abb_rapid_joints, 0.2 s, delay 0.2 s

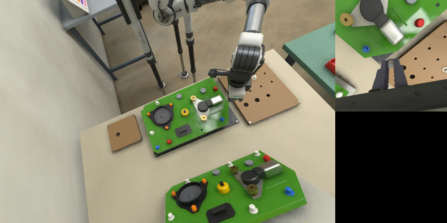R joints -60 104 87 101 75 90 79, 737 66 114, 0 -1 -100, -85 52 0, 12. Torso joints 627. Base. Camera 964 -179 705, -44 -2 -90, 37 91 -20
MoveAbsJ [-59.5,103.9,86.8,101.0,75.3,90.3,79.3], vmax, fine, tool0;
g_MoveTo 11.6;
Set_torso [627.2];
Set_base [0.0,0.0,0.0];

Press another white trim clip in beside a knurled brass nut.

MoveAbsJ [-45.2,104.4,88.6,94.3,75.2,89.9,72.0], vmax, fine, tool0;
g_MoveTo 0.0;
